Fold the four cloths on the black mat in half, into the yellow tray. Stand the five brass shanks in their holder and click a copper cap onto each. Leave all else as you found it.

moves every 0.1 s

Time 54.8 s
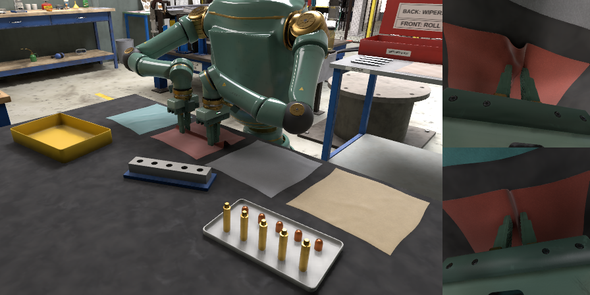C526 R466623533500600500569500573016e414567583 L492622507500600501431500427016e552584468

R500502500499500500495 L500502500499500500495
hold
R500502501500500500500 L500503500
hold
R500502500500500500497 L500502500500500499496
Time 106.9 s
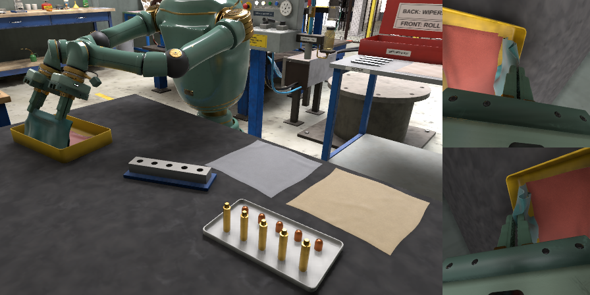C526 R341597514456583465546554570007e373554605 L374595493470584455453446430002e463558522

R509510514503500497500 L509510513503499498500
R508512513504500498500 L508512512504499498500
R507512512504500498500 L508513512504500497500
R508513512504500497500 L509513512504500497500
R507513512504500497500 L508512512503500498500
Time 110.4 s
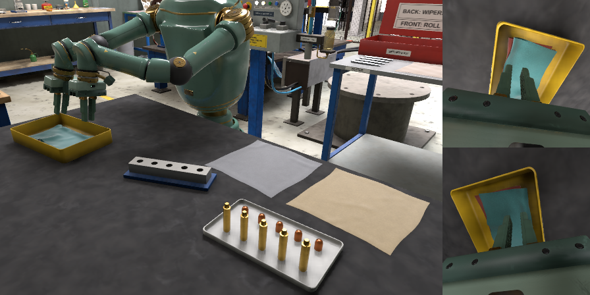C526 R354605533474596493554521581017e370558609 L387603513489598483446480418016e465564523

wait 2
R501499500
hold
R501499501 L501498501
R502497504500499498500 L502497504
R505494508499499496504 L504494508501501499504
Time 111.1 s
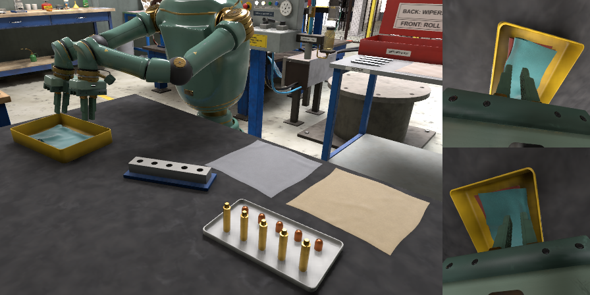C526 R355604534476597492554520582017e370558610 L388602513489598483446480418016e465564523

R509488514498499493500 L507490516502501499500
R515485521497498490504 L511487522503501498507
R523486528498499489500 L519489527504501498500e509497490
R530490532500500490503 L526492529504502497500e514498486
R536496531501502493500 L532497529503503497500
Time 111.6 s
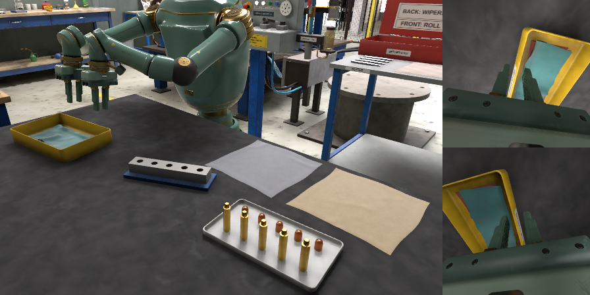C526 R366598547491599489556514582026e362559621 L397597526492599489443486419024e469564519

R538502530502503496503 L534502527503503497505
R539504529503503497500 L535504525504503497500
R539504529504503497503 L536505524504503497503
R539504529504504497500 L536505524503503497500
R539505529503504497500 L536504525503504497503e518502491
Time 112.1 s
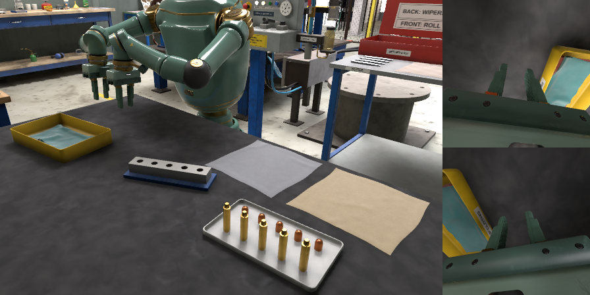C526 R385600561495600493562509578032e358558629 L415599538494600493438491422036e480564511

R539505529503503497500 L535504525503504497500
R539505529503503497505 L535505525503503497503
R539505529504504498500 L536505524503503497500
R539504528504504498500 L535504524503503497500e514502495
R536504526503503498500 L532503522503503497500
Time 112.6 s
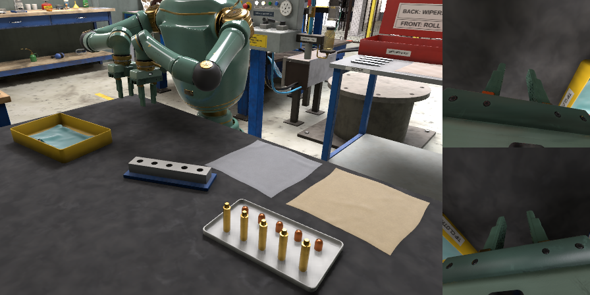C526 R405603576498600498567503575037e357556629 L433601551498600498433497425038e488565508

R530503523502502498503 L528503520503503498500
R522502517502502498500e503503496 L520503514502502498500
R514501510e503504497 L513502509501501498503
R507501505e501502498
hold
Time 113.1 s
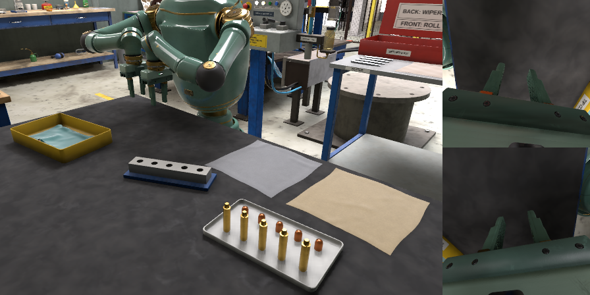C526 R413604582500600500568500573040e358557627 L440602556500600500432500427041e491565507

L501500501
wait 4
L500499500
hold
hold
L500500500
hold
hold
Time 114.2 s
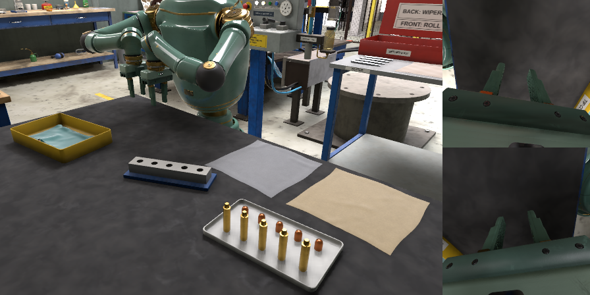C526 R413604582500600500568500573040e358557627 L440603556500600500431500427041e491565507

L500499500
B500501500
B500506500
B500512500
B500520500
B500527500
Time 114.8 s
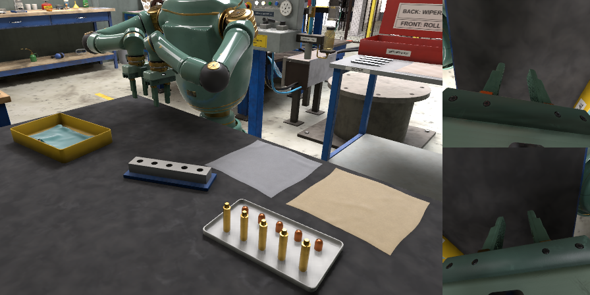C526 R418604578500600500568500573040e362557624 L444602551500600500431500427041e495565503

B500533500
B500539500
B500545500
B500550500
B500555500
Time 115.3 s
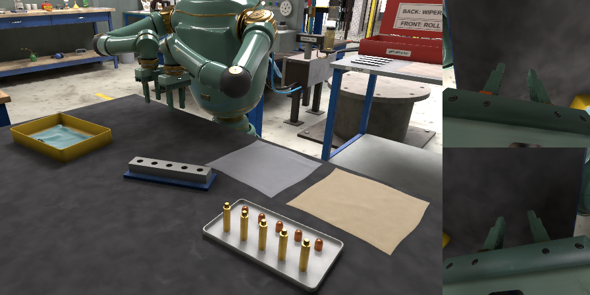C526 R434604562500600500568500573040e377557609 L461602536500600500431500427041e510565489

B500559500
B500563500
B500566500
B500568500
B500569500
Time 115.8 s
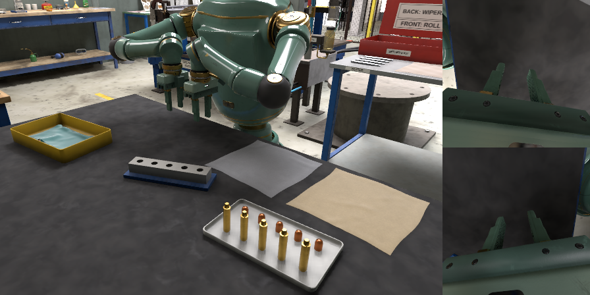C526 R459604539500600500568500573040e401557587 L486602512500600500431500427041e535565466

B501571499
B501571499
B500570500
B500569500
B500567500
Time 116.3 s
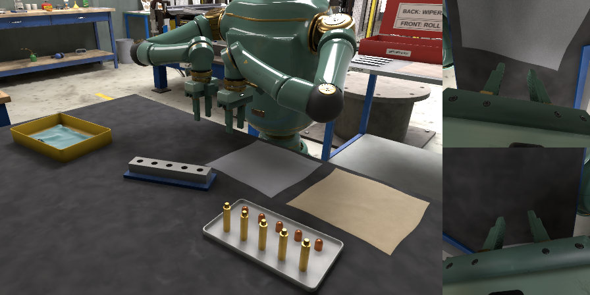C526 R486604514500600500568500573040e428557562 L512602487500600500431500427041e561565441

B500565500
B500561500
B500557500
B500553500
B500548500
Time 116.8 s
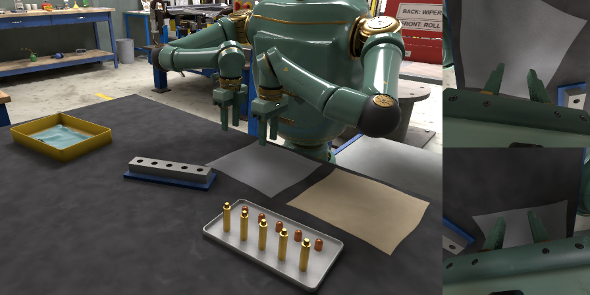C526 R508604493500600500568500573040e451557540 L534602466500600500431500427041e584565419

B500542500
B500536500
B500530500
B500524500
B500517500
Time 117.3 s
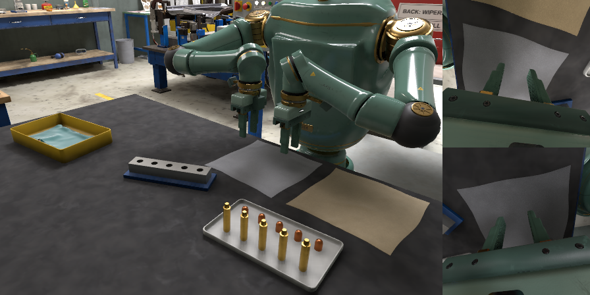C526 R520604482500600500568500573040e464557528 L546602455500600500431500427041e597565407

B500510500
hold
hold
hold
hold
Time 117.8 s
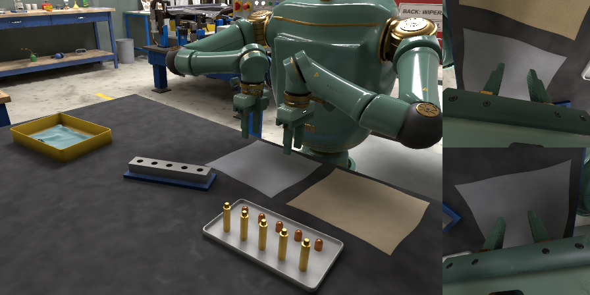C526 R521604481500600500568500573040e466557526 L548602454500600500431500427041e599565405

R500502501 L500503501
R499506501 L499506502
R498513502 L499513503
R496519503 L498519504
R495524504 L498525505
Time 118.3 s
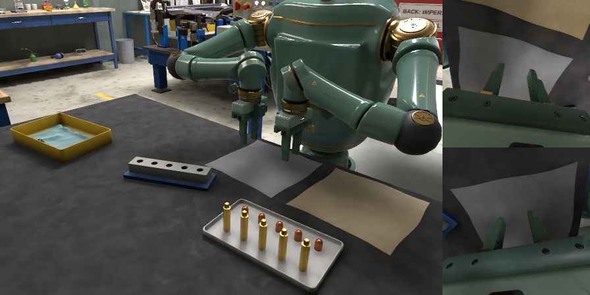C526 R520610482500600500568500573040e466561529 L547609456500600500431500427041e599569407

R495526504 L498527506e505526513
R496525504 L498525505e506526514
R496522503 L498522505500499501500
R497515502 L498515504
R499509502 L499510502
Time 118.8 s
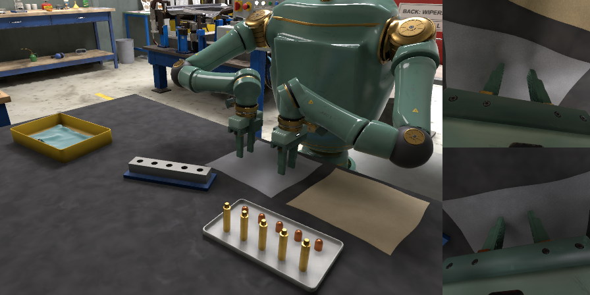C526 R518621483500600500568500573040e468570535 L545620458500600500432500427041e602581413

hold
R500501501
hold
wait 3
L501500501
R501500499
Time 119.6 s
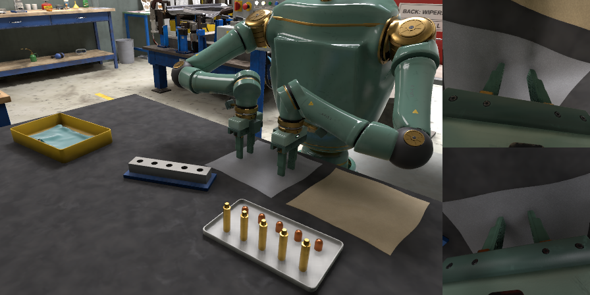C526 R517622483500600500568500573040e468570535 L545621458500600500432500427041e602582414

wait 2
R500499501
hold
R500500500 L500500500
R500501500 L500501500
R500502500 L501502500
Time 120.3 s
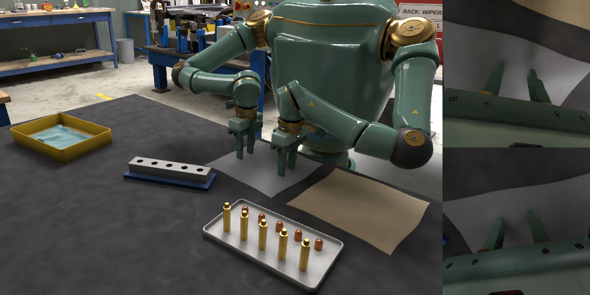C526 R518622483500600500568500573040e468571535 L545621458500600500432500427041e602582414

R500502500 L501503500
R501502501 L500503500
R501503501 L500502500
L500503500499500500497
R500503500 L500502500499500500496
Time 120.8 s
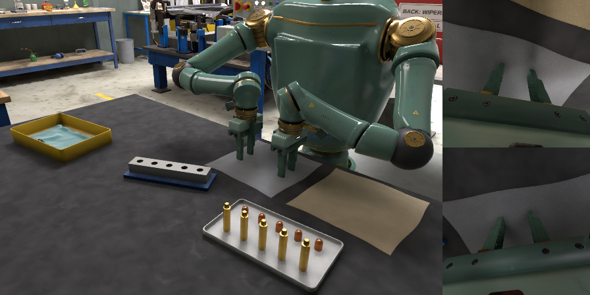C526 R518623483500600500568500573040e469571536 L545622458499600500432500427039e603582414

hold
L500502500500500500503
R500502500500500500493 L500502500500500500497
hold
L500503500500500500497
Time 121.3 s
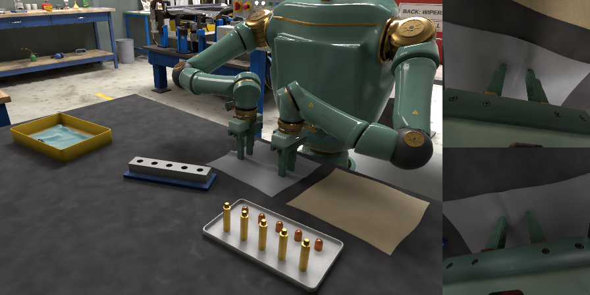C526 R518623483500600500568500573034e469571535 L545622458500600500432500427035e602582414

L500502500
R500502500500500500494 L501502500500500500495
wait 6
L500503500
hold
L501502500
hold
hold
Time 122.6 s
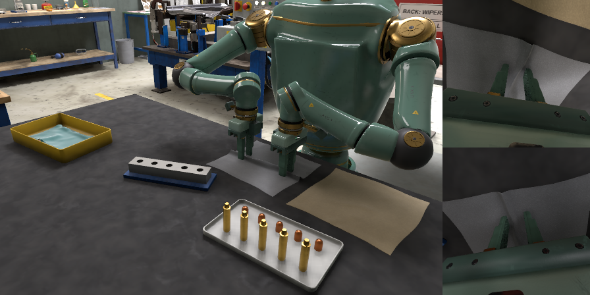C526 R518623483500600500568500573028e469571535 L545622458500600500432500427028e603582414

hold
hold
hold
hold
L500503500
hold
L501502500
hold
hold
hold
hold
hold
L500503500
hold
hold
L500502500
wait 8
L501503500
hold
L500502500
hold
hold
hold
hold
L501503500
hold
L500502500
hold
hold
hold
hold
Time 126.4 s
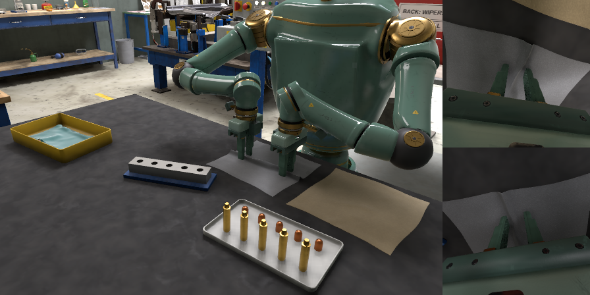C526 R518623483500600500568500573028e469571535 L545622458500600500432500427028e602582414

R500503500500500500493 L501503500499499500493
hold
R500502501 L500502500500500500500
hold
R500502500500500500493 L500502500500500500493
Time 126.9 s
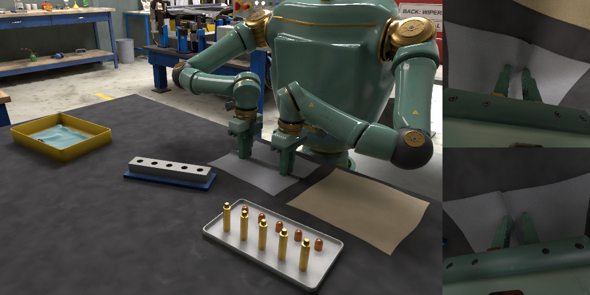C526 R518623483500600500568500573014e469571535 L545622458499600500432500427014e602582414

hold
hold
L501503500
hold
L500502500
hold
hold
hold
L501503500
hold
hold
L500502500
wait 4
L501503500
hold
hold
L500502500
hold
hold
hold
L501503500
hold
hold
L500502500
hold
hold
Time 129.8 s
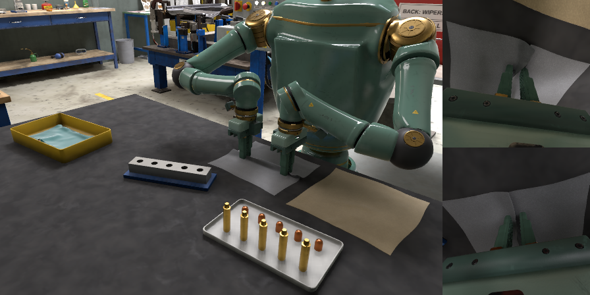C526 R518623483500600500568500573014e469571535 L545622458499600500432500427014e602582414

L501503500
hold
L501502500
hold
hold
hold
L500503500
hold
hold
L501502500
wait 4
L500503500
hold
hold
L501502500
hold
hold
R500503500500500500494 L500503500500500499494
R500502500
L501502500
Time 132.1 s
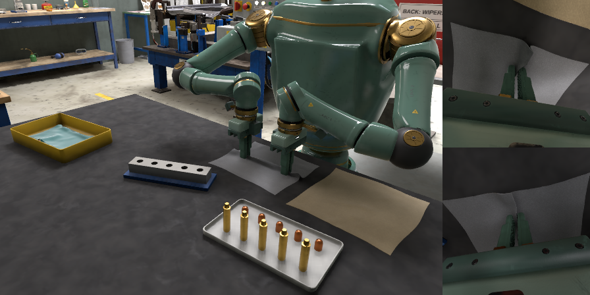C526 R518623483500600500568500573007e469571535 L545622458500600500432500427007e602582414

hold
hold
L501503500
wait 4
R500503501
R500502501 L501502500
hold
L500503500500500500495
hold
